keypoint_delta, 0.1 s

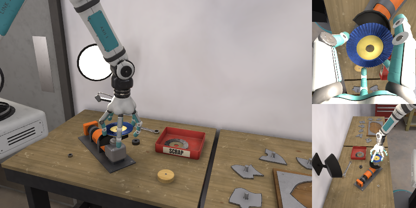R -131 455 871, -6 100 8, 95 3 32, 109, tips 0 -66 146, 97 -31 141, 39 53 147, -33 45 147, -95 -31 142. Base. Camera 1480, 0 37 93, 100 0 0

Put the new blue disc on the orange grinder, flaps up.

R484508509512500507484499498t500506500i499500501m497492500r500501500l500500500 B500500500
